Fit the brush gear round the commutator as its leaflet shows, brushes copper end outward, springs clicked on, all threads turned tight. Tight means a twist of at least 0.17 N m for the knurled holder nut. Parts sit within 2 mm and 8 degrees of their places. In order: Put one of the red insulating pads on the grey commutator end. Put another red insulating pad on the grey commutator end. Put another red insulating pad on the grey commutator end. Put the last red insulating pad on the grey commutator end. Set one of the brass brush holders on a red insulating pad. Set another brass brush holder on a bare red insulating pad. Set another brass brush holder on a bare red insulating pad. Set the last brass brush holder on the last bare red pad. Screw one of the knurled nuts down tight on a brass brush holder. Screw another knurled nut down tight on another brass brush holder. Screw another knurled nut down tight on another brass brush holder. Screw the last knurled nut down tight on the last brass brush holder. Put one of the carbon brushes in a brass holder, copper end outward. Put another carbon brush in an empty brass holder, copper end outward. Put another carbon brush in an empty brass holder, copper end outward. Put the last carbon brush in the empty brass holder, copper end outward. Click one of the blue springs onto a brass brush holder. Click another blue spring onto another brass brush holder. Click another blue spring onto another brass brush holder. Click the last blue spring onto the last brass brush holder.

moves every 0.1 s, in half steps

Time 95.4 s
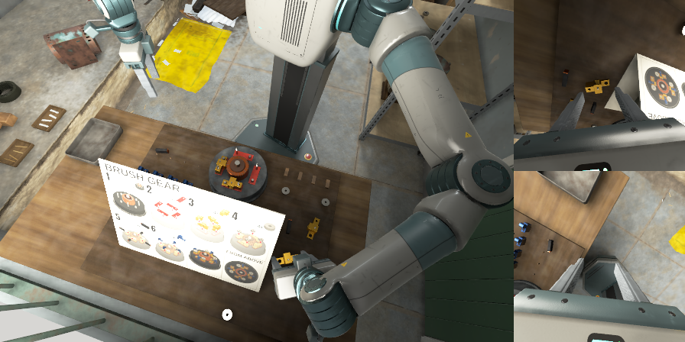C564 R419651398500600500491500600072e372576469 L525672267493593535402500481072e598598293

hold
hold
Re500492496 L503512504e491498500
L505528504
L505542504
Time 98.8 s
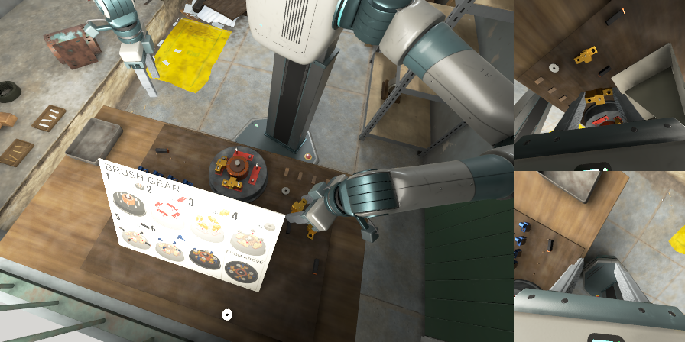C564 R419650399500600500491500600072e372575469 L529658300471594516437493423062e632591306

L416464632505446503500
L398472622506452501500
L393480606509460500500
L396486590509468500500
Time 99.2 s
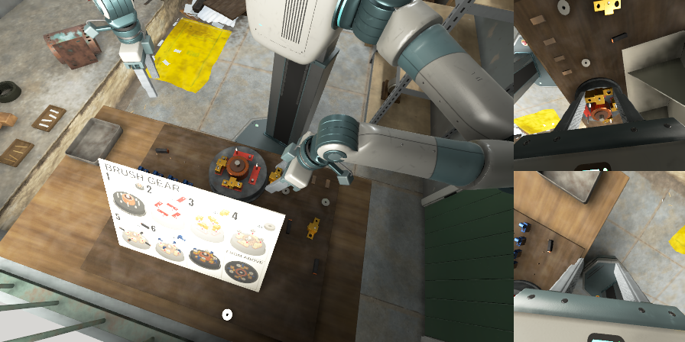C564 R419651398500600500491500600072e372575469 L513653319467594510460496408062e621590300

L411500573509476500500
L431510555506482501500
L457520534504488502500
L478524518e470512492
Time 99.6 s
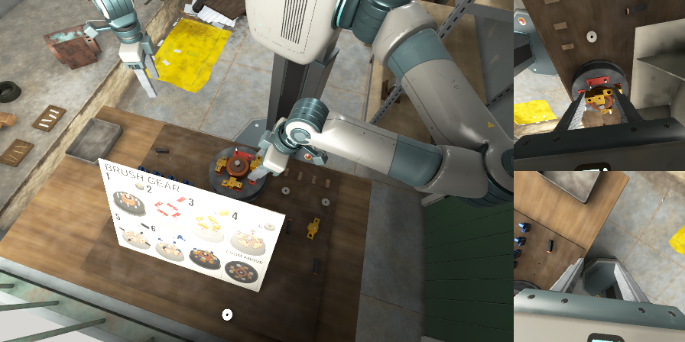C564 R418651398500600500491500600072e372575469 L501656328466594510470499405062e606592295

L494518508
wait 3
L502498501
hold
L503498499
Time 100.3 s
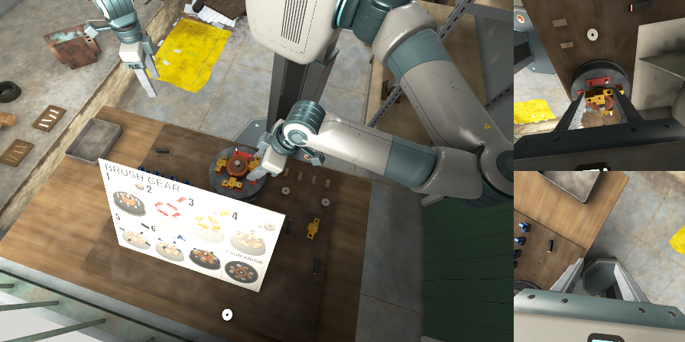C564 R419651399500600500491500600072e372575469 L501658328466593510470499405062e605593294

hold
hold
L502498501
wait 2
L501500503
L499502502
L499506502
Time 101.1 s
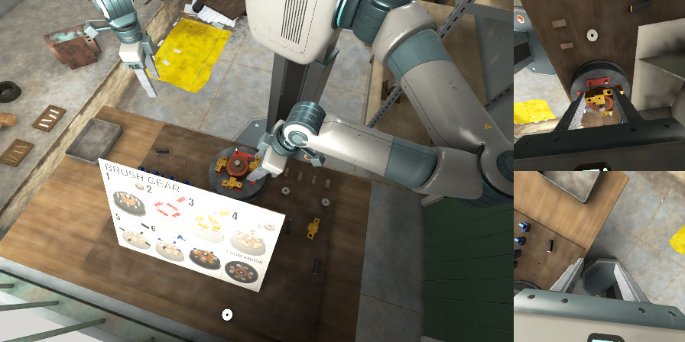C564 R419651399500600500491500600072e372575469 L501658328466593510470499405062e605593294

L501510503
L501514503
L502516501
L502516501
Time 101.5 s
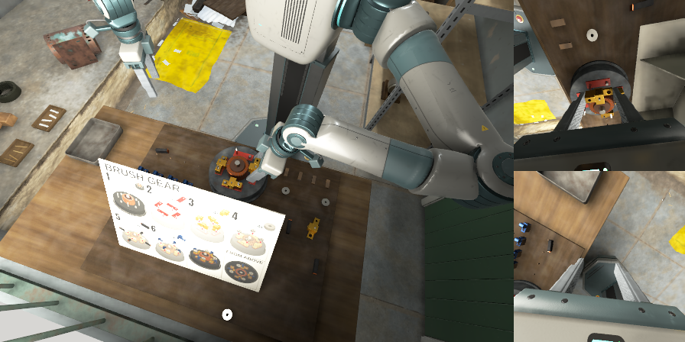C564 R419651398500600500491500600072e372575469 L501660328466593510470499405062e604595294

L502516501
L501514503
L501512503
hold
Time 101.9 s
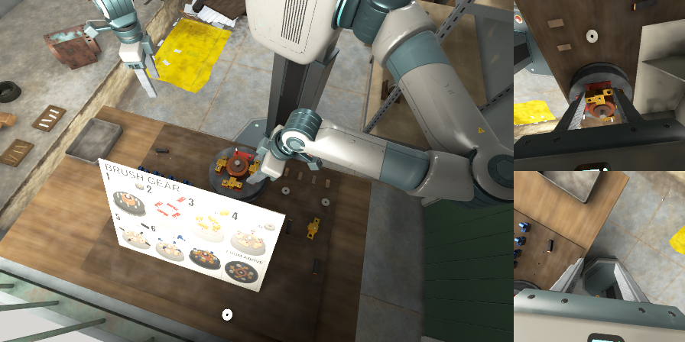C564 R419651398500600500491500600072e372575469 L501663328466593510470499405062e604596295

hold
hold
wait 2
L502504501
L502510501
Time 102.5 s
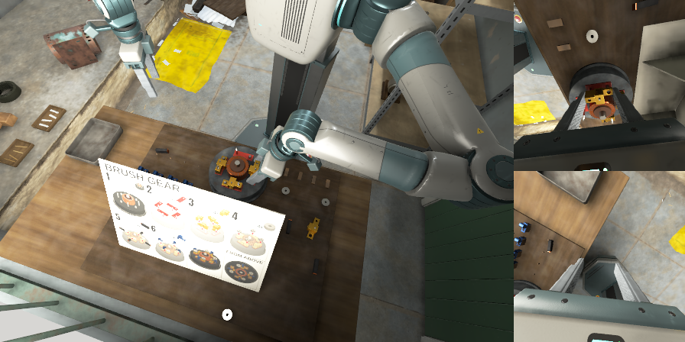C564 R419651399500600500491500600072e372575469 L501664328466593510470499405062e605597295

L502518501
L502520501
L501516503500498500500
L501512503
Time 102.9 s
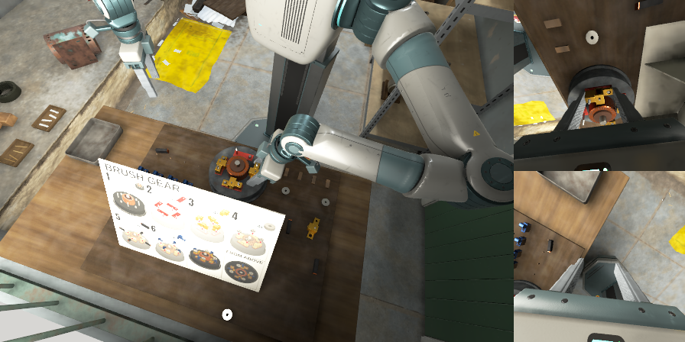C564 R419651398500600500491500600072e372575469 L501667328466593510470500405062e605599295

hold
hold
hold
L502500501500500500510
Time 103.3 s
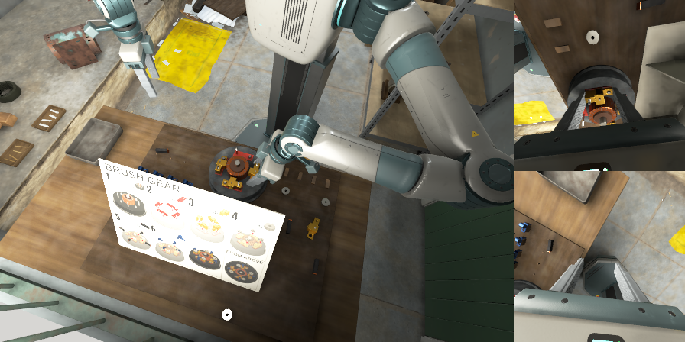C564 R419651399500600500491500600072e372575469 L501668328466593510471500404064e604599295

hold
L502496501
L502478501
L502456501
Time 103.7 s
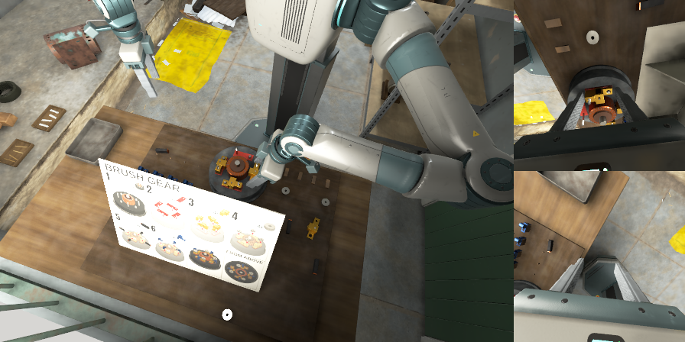C564 R419651398500600500491500600072e372575469 L501667328466593510471500404072e605599295

L504432502
L509420495499502497500e503452495
L540438468495504491500e530452503
L575464437493508483500e551462514
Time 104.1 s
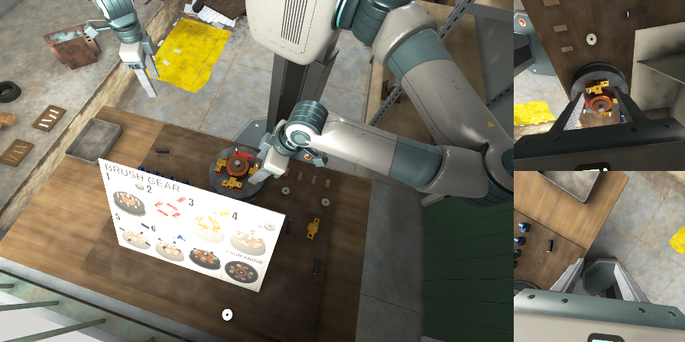C564 R419651399500600500491500600072e372575469 L503656327467594510470499405072e606592295

L606496409491508478500e573474524
L620518400490510475500e575486528
L621536397490510475500e568494529
L618550399490510475500
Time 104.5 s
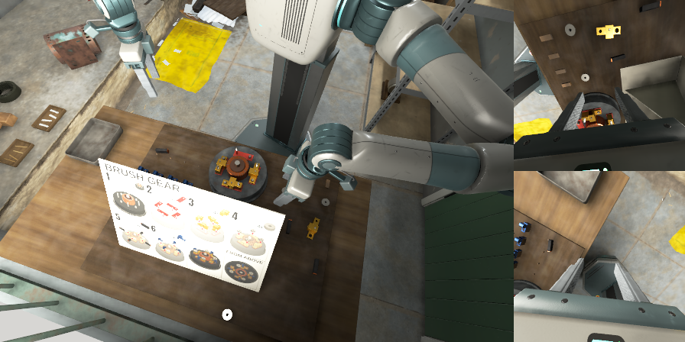C564 R419651399500600500491500600072e372575469 L521658311480598506465499406072e619589299

L611556405490510475500
L605558413490510475500
L590548424493508479500
L577542437494506481500
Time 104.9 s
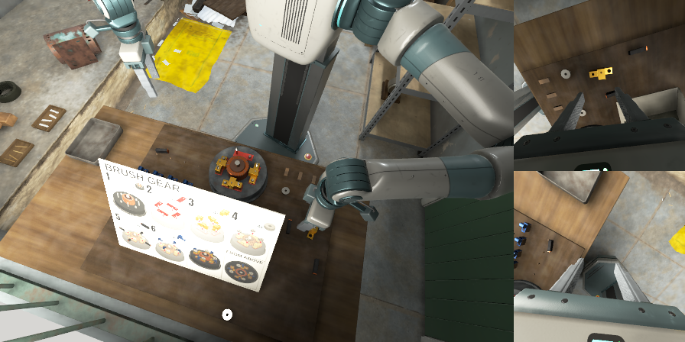C564 R419651398500600500491500600072e372575469 L540668294495600502459500409072e627590303

L556528454495504487500
L539520470495504491500
L521510484
hold
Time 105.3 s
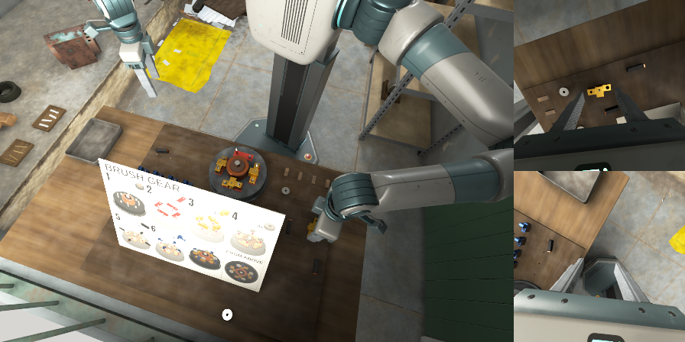C564 R419651398500600500491500600072e372575469 L546672289500600500457500410072e629591305

hold
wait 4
L498496504
hold
hold
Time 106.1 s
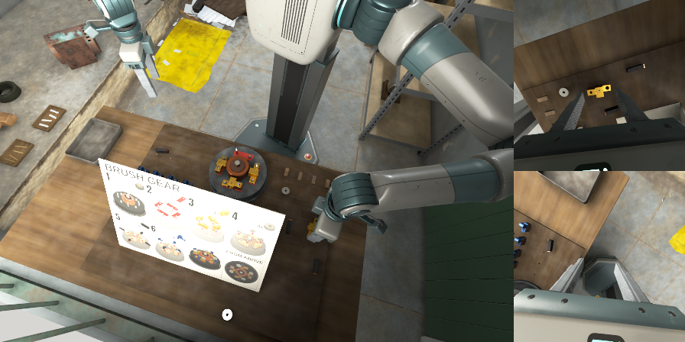C564 R419651398500600500491500600072e372575469 L546672289500600500457500410072e629591305

L499498502
hold
hold
L501516503
L501532503
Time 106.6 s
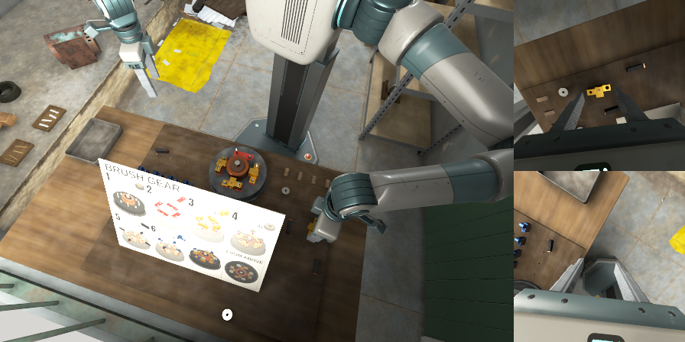C564 R419651398500600500491500600072e372575469 L546673289500600500457500410072e629591304

L501548503e491512496
L502550501
L502544501
L502532501
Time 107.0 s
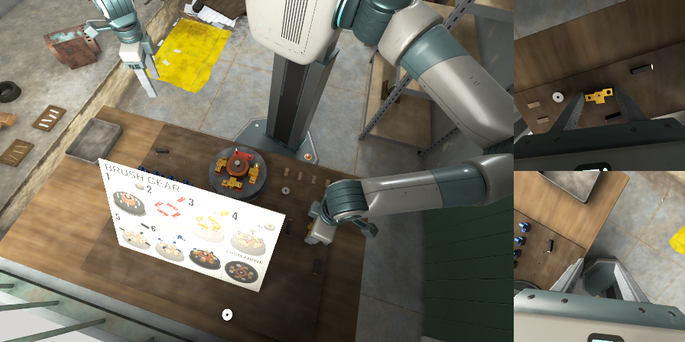C564 R419651398500600500491500600072e372575469 L546681289500600500457500410072e628594304

L501518503
hold
L501500503
hold
hold
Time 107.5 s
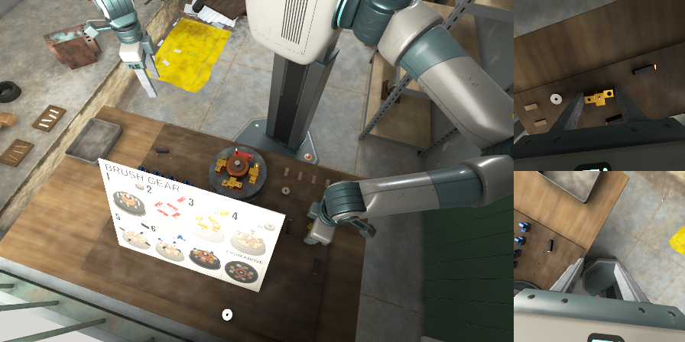C564 R419651398500600500491500600072e372575469 L546683289500600500457500410072e628595304

L502498501500500500460
L501498503500500500460
L501498503500500500460
L501498503500500500490
L499486502500500500490
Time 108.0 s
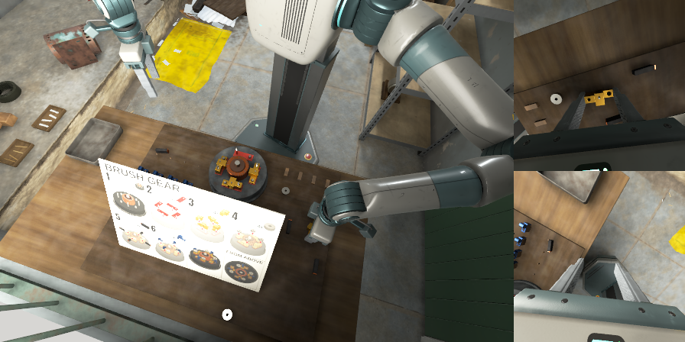C564 R419651398500600500491500600072e372575469 L546683289500600500457500410062e628595304

L499468502500500500490
L489444513500490500500
L469430536500470500500
L443420561500448500500
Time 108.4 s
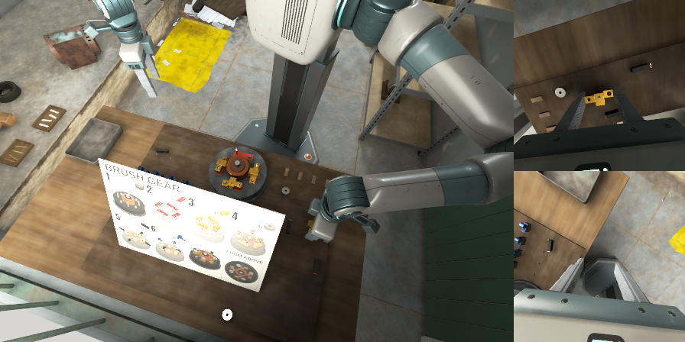C564 R419651398500600500491500600072e372575469 L545676290500600500462500407062e628593304

L420420586500428500500e426480464
L406422601501416498500
L401424608501410498500
L400430609500408500500
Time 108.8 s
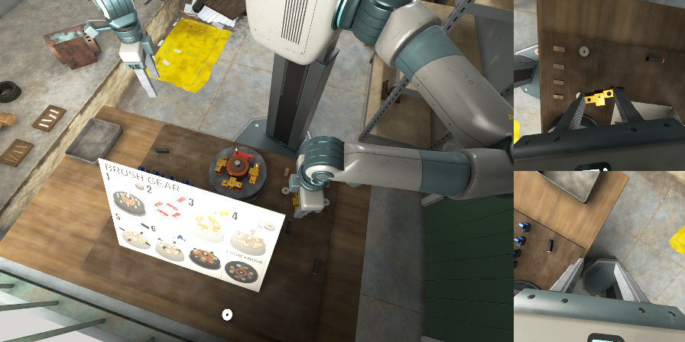C564 R419651398500600500491500600072e372575469 L530663305500600500506500400062e614590297

L400440609500406500500e366482459
L400454609502406501500e354482467
L399470611502404501500e347486472
L400484609502404501500
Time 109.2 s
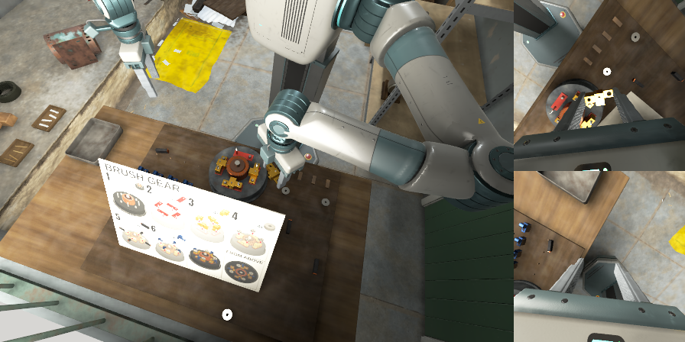C564 R419651399500600500491500600072e372575469 L513655323500600500557499418062e591586291

L403492608499406502500
L409496600499414502500
L422506587499426502500
L441514567501444503500
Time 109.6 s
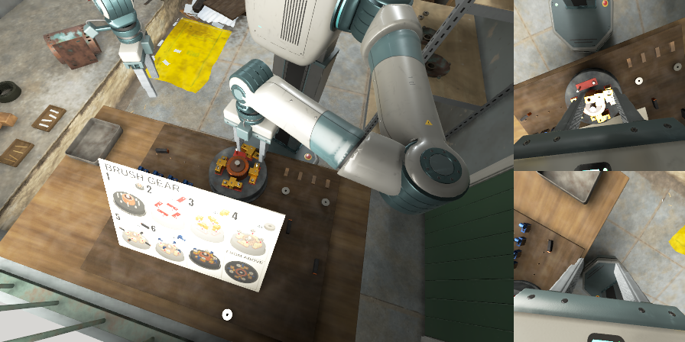C564 R418651399500600500491500600072e372575469 L497654340501600499590499456062e565587290

L465524541501464503500
L486524520
L498518508
hold
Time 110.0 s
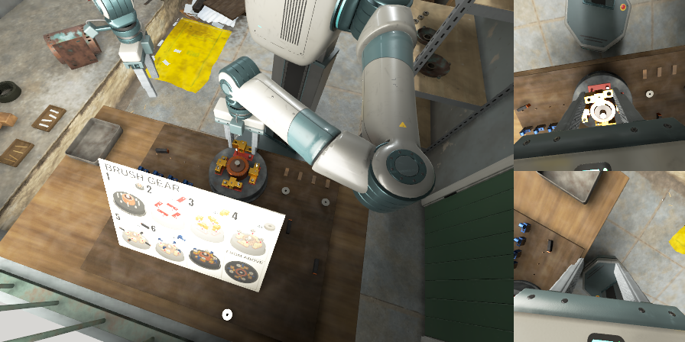C564 R418651399500600500491500600072e372575469 L492658345500600499595500470062e558590292

hold
hold
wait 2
L503498499
L505498498
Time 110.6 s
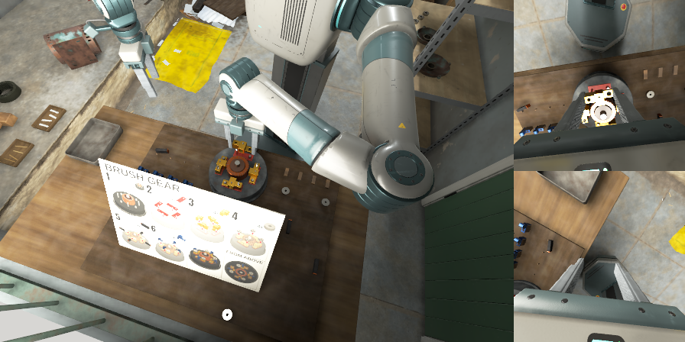C564 R418651399500600500491500600072e372575469 L492659345500600499595500470062e558590292

hold
hold
hold
L502500501
L502502501
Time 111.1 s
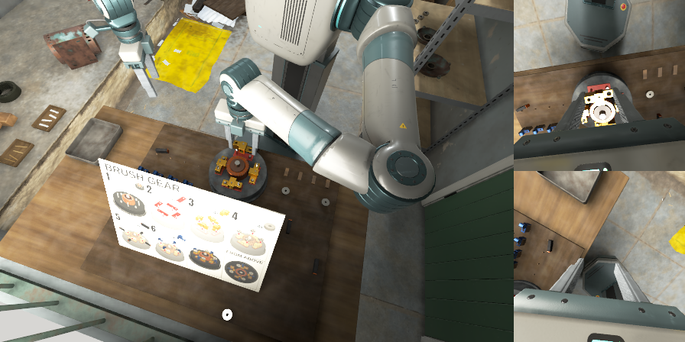C564 R418651399500600500491500600072e372575469 L493659345500600499595500470062e558591291

L502508501
L503510499
L503514499
L502516501
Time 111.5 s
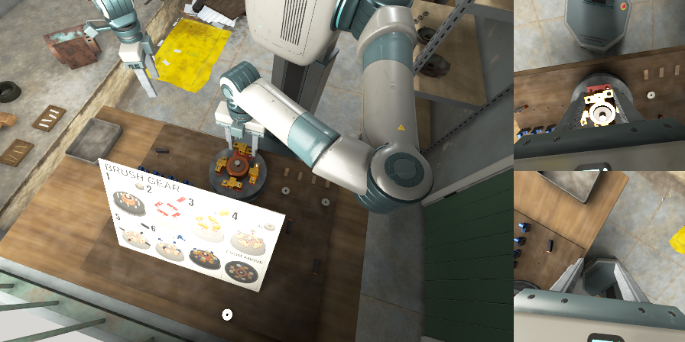C564 R418651399500600500491500600072e372575469 L493661345500600499595500470062e558592291

L504518502
L504516502
L502514501
L502512501
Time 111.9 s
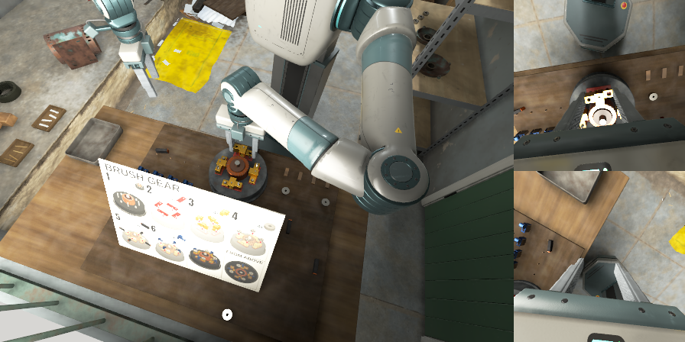C564 R418651399500600500491500600072e372575469 L493664345500600500595500470062e558594292

hold
hold
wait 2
L504504502
L502510501
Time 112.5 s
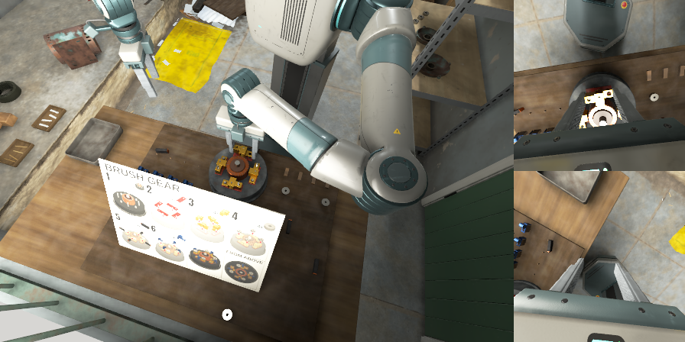C564 R418651399500600500491500600072e372575469 L493665345500600499595500470062e558595292

L502518501
L502520501
L502516501
L502512501
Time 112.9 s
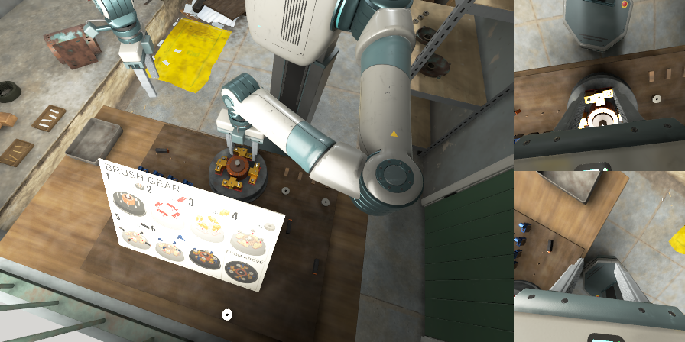C564 R418651399500600500491500600072e372575469 L493668345500600499595500470062e558598292

hold
hold
hold
L502500501500500500510
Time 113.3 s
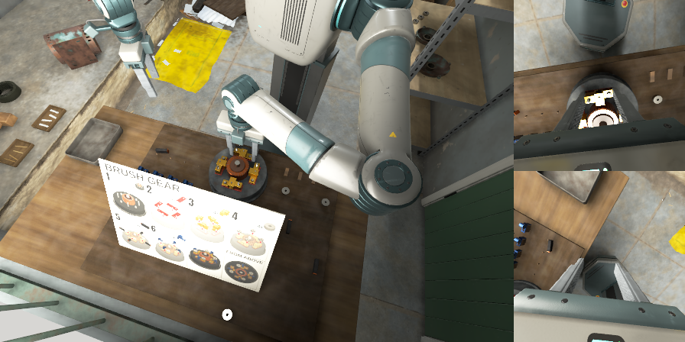C564 R418651399500600500491500600072e372575469 L493669345500600499595500470062e558598292

hold
hold
hold
L504488502
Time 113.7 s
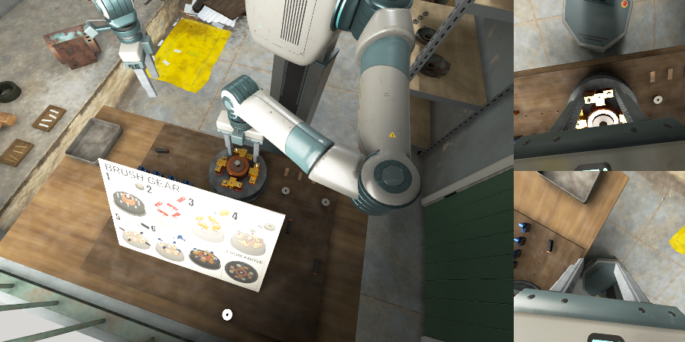C564 R418651399500600500491500600072e372575469 L493669345500600499595500470072e558598292

L504470502
L502446501
L502428501
L517426488500498500500e524446492
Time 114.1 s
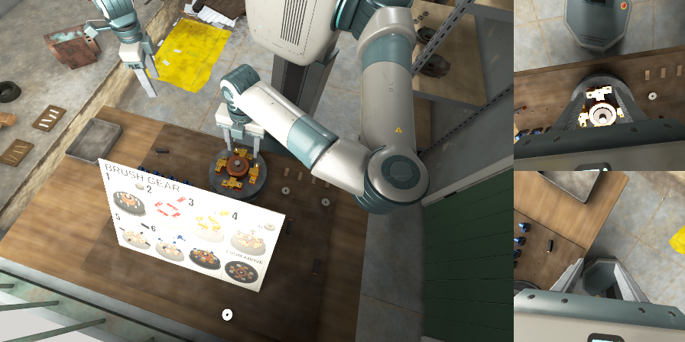C564 R418651399500600500491500600072e372575469 L493661345500600499595500470072e558594292

L547440467500494500500
L580460441500488500500
L607482421500484500500
L622498410503482499500
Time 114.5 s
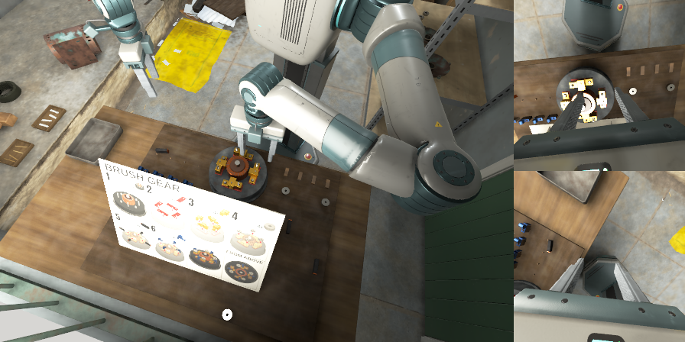C564 R418651399500600500491500600072e372575469 L503655337500600499597500475072e573588290

L627510408501482498500
L614534417501484498500e658512523
L587566436498488499500
L559586457498492499500
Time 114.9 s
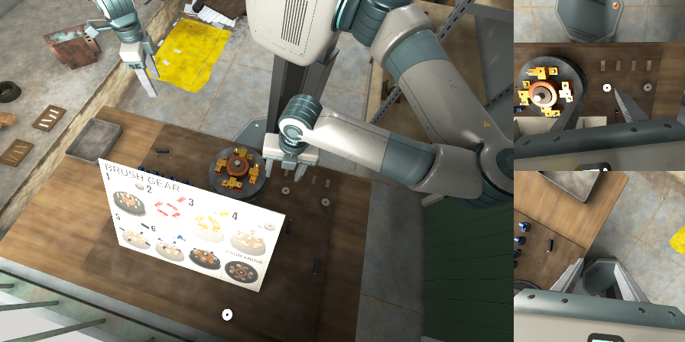C564 R419651399500600500491500600072e372576469 L523662322500600500599500485072e601590293

L537590474498494499500
L523576485
L515556492
L509534495
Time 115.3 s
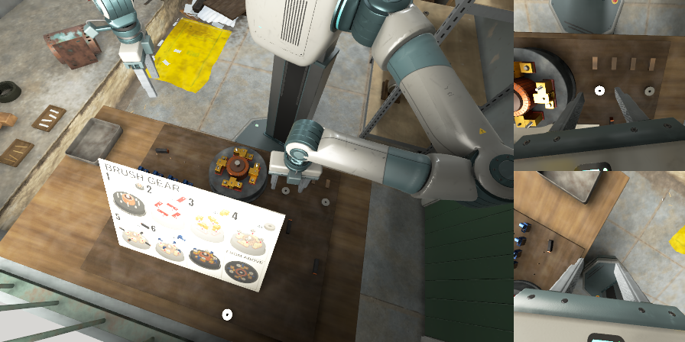C564 R418651398500600500491500600072e372576469 L527673319500600500599500487072e608597295

hold
L502506501
hold
hold
hold
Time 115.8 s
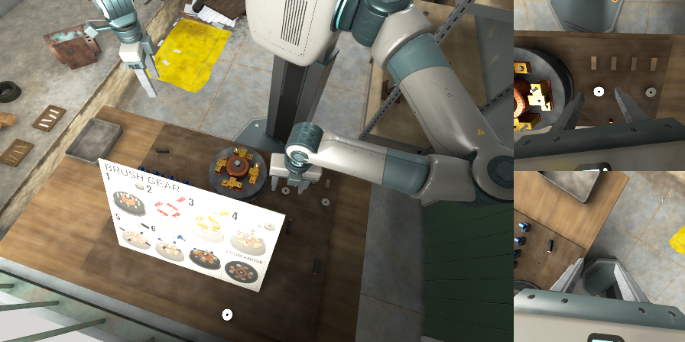C564 R419651399500600500491500600072e372576469 L527676319500600500599500487072e608598296

hold
hold
hold
L499498502
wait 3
L501512503500500500463
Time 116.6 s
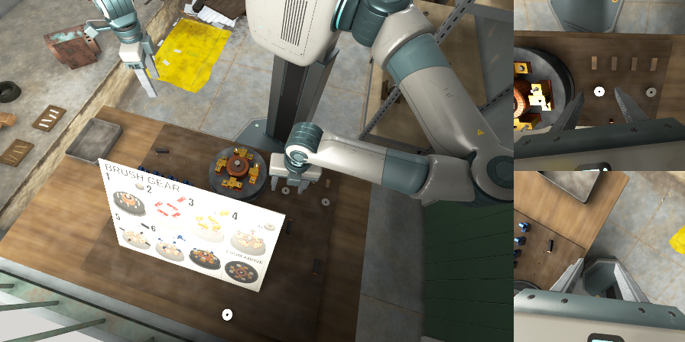C564 R419651399500600500491500600072e372576469 L527676319500600500599500487069e608598296

L501526503e497508501
L501532503
L502528501
hold
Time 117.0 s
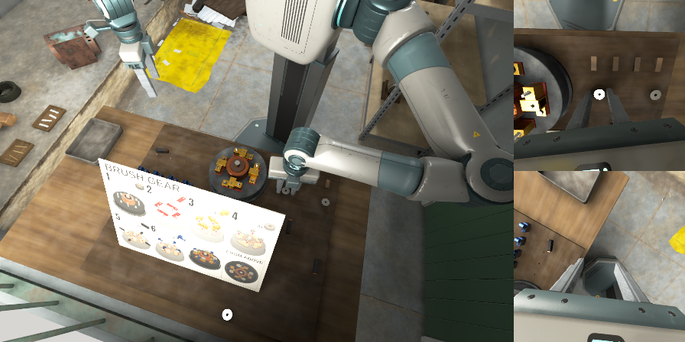C564 R419651398500600500491500600072e372575469 L527681319500600500599499487035e607600296

L501508503
hold
hold
hold
L502498501500500500465
